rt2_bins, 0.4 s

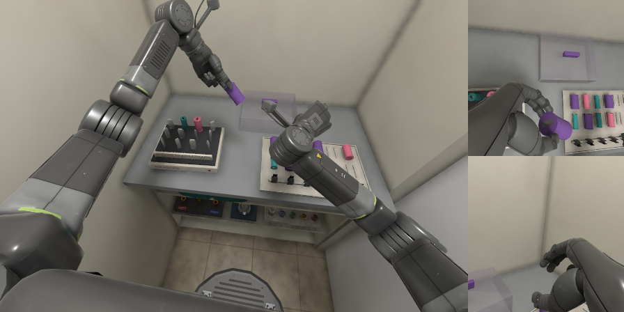R 569 -128 249, 74 0 -67, 47 -72 51, 40, tips 15 19 125, 24 74 125, 7 74 125, -10 40 65, -22 40 58. L 611 116 301, -34 -70 -63, -76 -19 62, 31, tips 15 -23 124, 24 -69 125, 7 -69 125, -10 -43 56, -22 -41 51. Base. Head 9 51. Camera 68 13 642, 62 10 -78, 16 -99 0

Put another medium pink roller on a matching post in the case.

0 143 68 91 150 164 90 150 128 128 128 128 128 128 128 128 128 128 128 128 128 128 129 138 154 106 173 103 117 212 128 128 128 128 128 128 128 128 128 128 128 128 128 128 128 128 128 128 128 128
